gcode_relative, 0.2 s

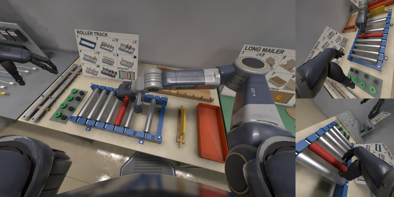R 403 112 110, 19 7 -98, 21 97 11, 34, tips 15 22 124, 24 71 125, 6 71 125, -10 41 58, -22 40 52. L 413 449 264, 0 0 -100, -58 82 0, 96, tips 15 12 123, 21 -106 124, 4 -106 125, -13 -107 122, -28 -104 102. Base. Head 0 56. Camera 104 3 566, 56 0 -83, 0 -100 0

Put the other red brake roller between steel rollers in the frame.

T1 G91 G1 X34.7 Y-34.6 Z1.5 A0.0 B0.4 C0.5 S32.9
T1 M100 (thumb) -0.1 1.5 0.0
T1 M100 (ring) 0.1 -0.1 2.5
T1 M100 (little) -0.3 -0.7 2.8
T2 G91 G1 X0.1 Y-0.4 Z0.1
